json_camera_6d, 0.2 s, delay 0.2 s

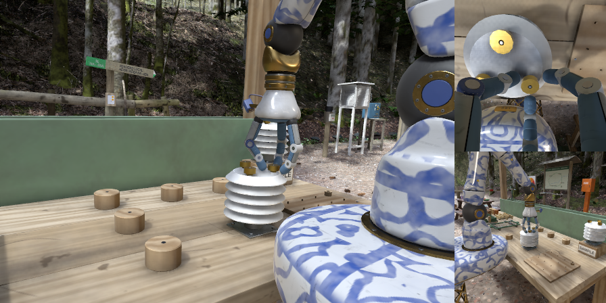R 96 26 670, -4 99 16, 99 2 14, 36, tips 0 -23 146, 24 13 147, -24 13 146. Camera 266, 4 -99 -16
{"arm": {"position": [0.096, 0.026, 0.670], "rotation": [-0.130, -0.167, 0.977, 0.990, 0.021, 0.136], "gripper": 0.036, "thumb": [0.000, -0.023, 0.146], "index": [0.024, 0.013, 0.147], "middle": [-0.024, 0.013, 0.146]}}

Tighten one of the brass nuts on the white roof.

{"arm": {"position": [0.088, 0.004, 0.670], "rotation": [-0.414, -0.166, 0.895, 0.909, -0.028, 0.416], "gripper": 0.030, "thumb": [0.000, -0.021, 0.145], "index": [0.019, 0.011, 0.145], "middle": [-0.020, 0.011, 0.145]}}
